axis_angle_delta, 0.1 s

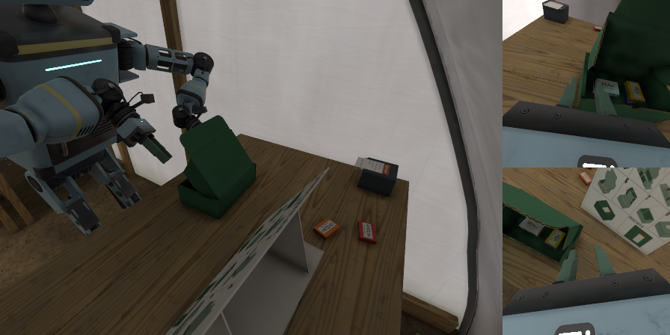R 473 -74 212, 70 5 -71, 45 -81 39, 32. L 492 205 105, 90 -14 -41, -16 -99 0, 32. Base. Camera 886 -494 544, -29 78 -56, 93 36 1

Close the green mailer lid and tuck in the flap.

right position: 0.7 0.2 2.4; rotation: -0.58 0.45 0.68 8.9
left position: 0.0 0.0 0.0
